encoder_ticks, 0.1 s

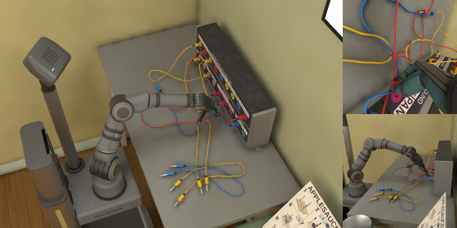R joints -46 29 -54 87 56 50 -140, 605 82 62, 69 -29 -66, -2 91 -42, 3, tips 13 29 104, 13 50 105, 6 38 53. Torso joints 390. Base. Camera 3 -1035 1580, 20 61 -77, 94 -34 -2
1521,2378,1429,3035,2683,2615,455,3,13,29,104,13,50,105,6,38,53,390,0,0,2048

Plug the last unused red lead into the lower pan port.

1543,2399,1439,3006,2694,2626,456,0,14,42,100,15,37,100,6,38,53,390,0,0,2048
